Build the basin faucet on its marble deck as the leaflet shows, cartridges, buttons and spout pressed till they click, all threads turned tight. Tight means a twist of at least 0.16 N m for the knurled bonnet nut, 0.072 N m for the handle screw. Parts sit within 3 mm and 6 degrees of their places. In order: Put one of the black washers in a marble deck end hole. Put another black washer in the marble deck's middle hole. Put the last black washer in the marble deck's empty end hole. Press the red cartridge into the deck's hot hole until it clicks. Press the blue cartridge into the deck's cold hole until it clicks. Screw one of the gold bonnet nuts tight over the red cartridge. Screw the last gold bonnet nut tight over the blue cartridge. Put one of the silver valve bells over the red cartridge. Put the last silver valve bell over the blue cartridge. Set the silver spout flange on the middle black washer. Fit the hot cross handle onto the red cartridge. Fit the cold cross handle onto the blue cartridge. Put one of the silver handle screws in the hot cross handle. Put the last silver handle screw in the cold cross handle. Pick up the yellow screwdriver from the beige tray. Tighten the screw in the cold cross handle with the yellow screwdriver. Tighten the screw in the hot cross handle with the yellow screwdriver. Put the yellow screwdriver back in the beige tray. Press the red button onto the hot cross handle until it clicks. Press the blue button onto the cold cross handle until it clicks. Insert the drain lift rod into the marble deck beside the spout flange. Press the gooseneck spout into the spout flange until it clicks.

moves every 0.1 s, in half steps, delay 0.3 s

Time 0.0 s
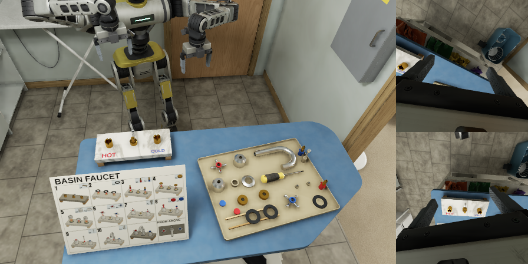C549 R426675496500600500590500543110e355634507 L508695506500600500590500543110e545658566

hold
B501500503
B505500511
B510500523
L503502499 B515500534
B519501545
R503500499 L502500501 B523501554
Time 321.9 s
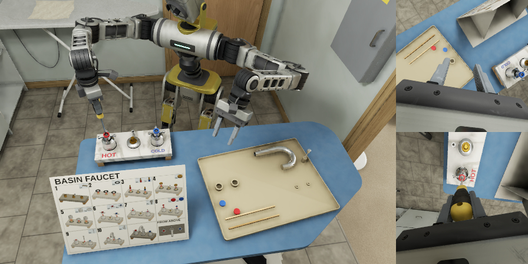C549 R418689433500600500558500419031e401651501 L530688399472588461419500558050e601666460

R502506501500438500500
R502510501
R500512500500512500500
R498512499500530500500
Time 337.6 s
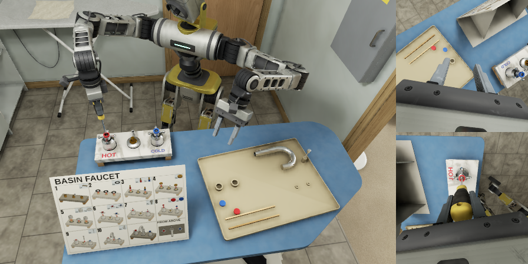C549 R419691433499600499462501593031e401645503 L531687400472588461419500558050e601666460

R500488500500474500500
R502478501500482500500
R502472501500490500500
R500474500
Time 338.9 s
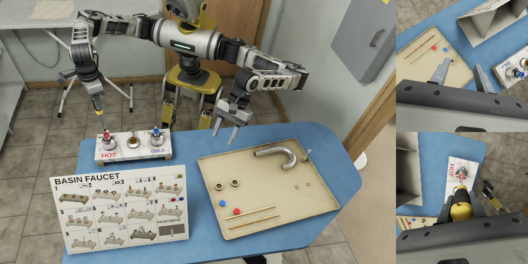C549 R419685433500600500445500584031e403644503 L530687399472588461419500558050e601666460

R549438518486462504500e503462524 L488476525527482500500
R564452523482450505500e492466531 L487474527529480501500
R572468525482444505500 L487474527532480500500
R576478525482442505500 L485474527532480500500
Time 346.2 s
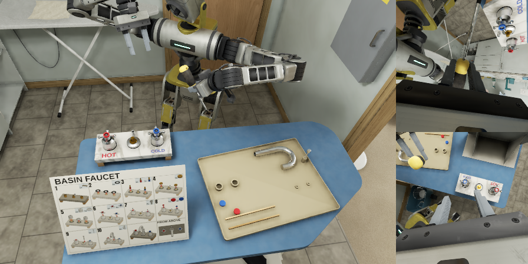C549 R455650464524586455417494445050e389637525 L507675449447567552436508424026e595655458

R401550493503528499500 L578562462494478479500
R401550493503528499500e476534547 L578562462492478479500
R403550494503528499500 L578562462492480479500
R403550494501528498500 L580562461492480479500
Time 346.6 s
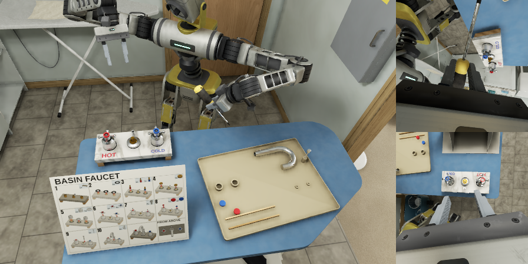C549 R434661462516586452407497463050e380647534 L524689441450577540451513414026e605661465

R402550491501528498500 L580562461494478479500
R402550491503528499500 L578562462494478481500
R405550494503526499500 L579562463492478480500
R409548496503526499500 L579560463492478479500
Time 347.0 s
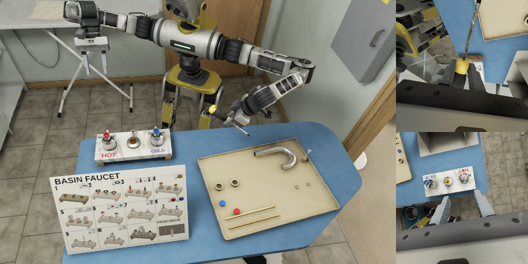C549 R412672460507587451401499484050e376655544 L541702433458586529468515407026e611667471

R422540495500522500500 L579560463492478479500
R442530496500518500500 L580560461492478479500
R465518497500510500500 L582560462494478479500
L579560463494478479500
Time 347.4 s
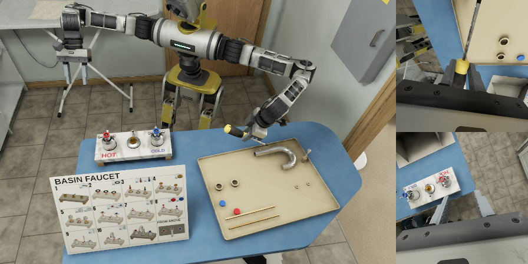C549 R392683458498588452400500504050e374662549 L559716425467593518486514402026e615672476

L579560465492478479500
L581558463492478480500
R500500500 L579558463492480480500
L576556466494480481500
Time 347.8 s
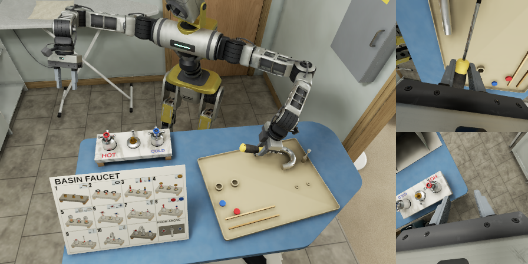C549 R383688457495588452401500512050e373664551 L576729418480598510504511401026e616674478

L564546470495482484500
L545532479495488488500
L525518487496494492500
L510506495
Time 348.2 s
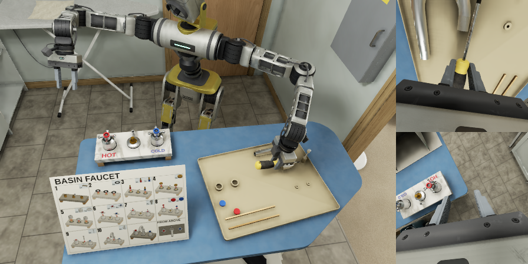C549 R383687457494588452401500512050e373664551 L594742410494600503521504402026e615675477

hold
hold
hold
hold
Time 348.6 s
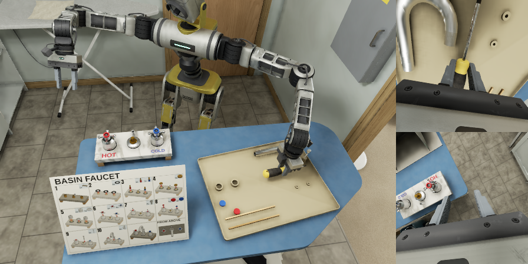C549 R383688457494588452401500512050e373664551 L601747407500600500527500404026e614675476

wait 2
L498516499
L498534499
L500538500
L502534501
L500526500
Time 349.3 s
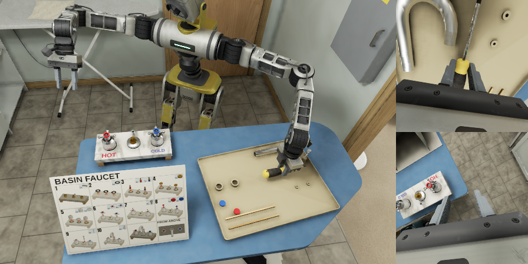C549 R383687457494588452401500512050e373664551 L600748407500600500527500404026e614675476

L500518500
L500508500
hold
hold
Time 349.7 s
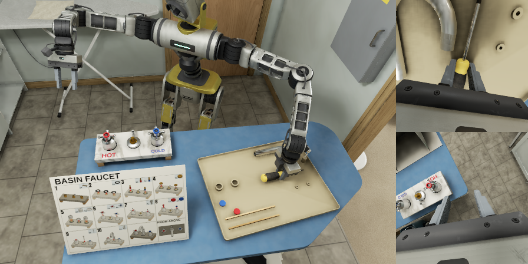C549 R383688457494588452401500512050e373664551 L600756407500600500527500404026e613676474

L500502500501498498522
hold
L500502500500500500500
hold
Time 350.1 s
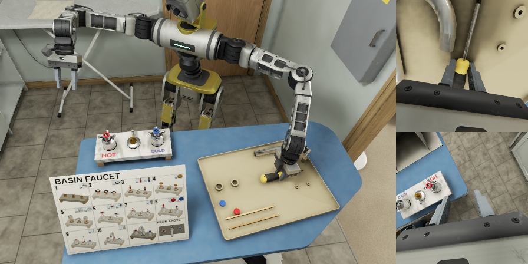C549 R383688457495588452401500512050e373664551 L600757407500600500527500404027e613676473

L502496501
L500476500
L496452499500502500500
L487430489499512497500
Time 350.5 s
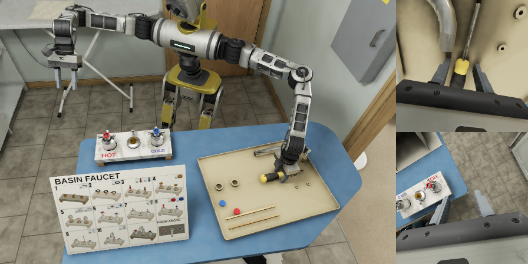C549 R383688457494588452401500512050e373664551 L600757407500600500528500404048e613676473

L474424477496526492497
L455450462495542490500
L440482451494554487500e464482455
L436500445492560485500e459484447
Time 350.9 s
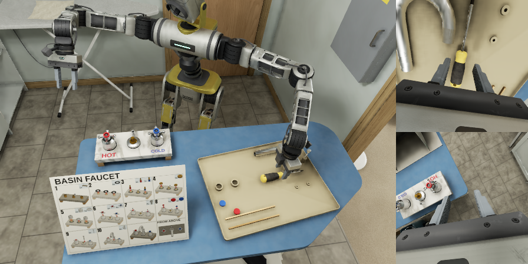C549 R383687457494588452401500512050e373664551 L599745405501600499521499402047e614675475

L434502443490562484496e455484450
L434506445490562484500e456492454
L433504442490560486500e455496458
R500500500 L433504442490560486500e452496459
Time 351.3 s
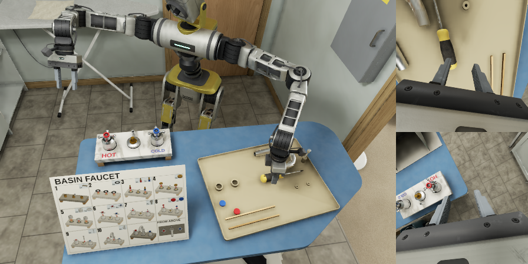C549 R383687457494588452401500512050e373664551 L586741395510599492480494402041e608672466

L432502444490562486496
L434504445490562484500
L432504444490560484500
L432504444492558487500
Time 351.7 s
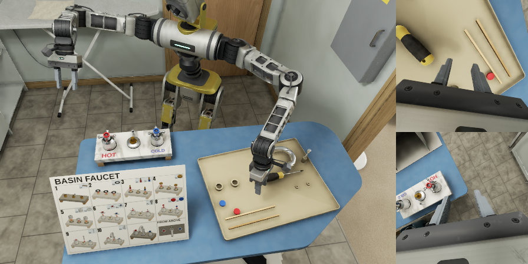C549 R383688457494588452401500512050e373664551 L572742382514597479438492422037e598670456

L436504450491554489500
L453510464492542491500
L471514478496526494497
L487510487497512497500
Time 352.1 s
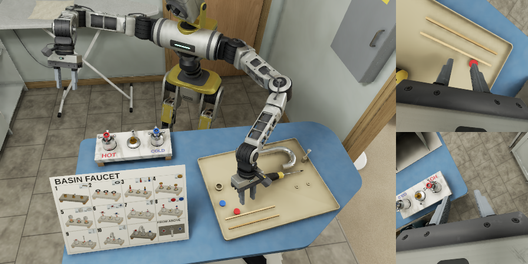C549 R383687457494588452401500512050e373664551 L557743370513594467410497457037e586671449

hold
L500500500500500500500
hold
hold
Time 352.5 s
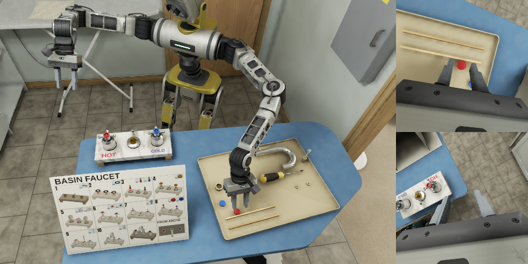C549 R383687457494588452401500512050e373664551 L552745365510592462404500474034e581673446

hold
hold
hold
L502500501
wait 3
L498518499
L494534498500502500500
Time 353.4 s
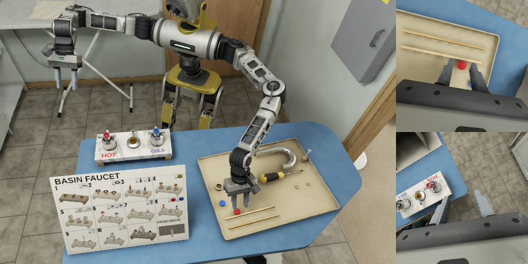C549 R383687457494588452401500512050e373664551 L552745365510592463404500473034e581673446

L494542498
L496538499
L500530500
L500520500
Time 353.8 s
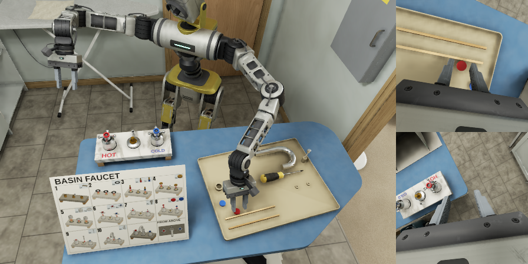C549 R383687457494588452401500512050e373664551 L551750365510592463403500474034e580675445

L500510500
hold
hold
L500500500500500500484
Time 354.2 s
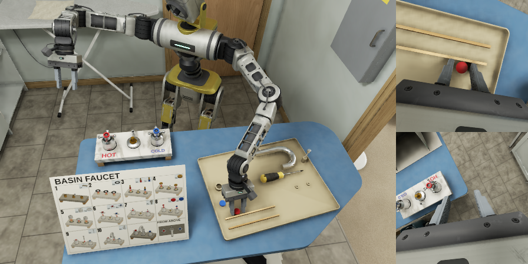C549 R383687457494588452401500512050e373664551 L551756365510592463403500474034e578678444

hold
hold
hold
hold
L500500500500500500492
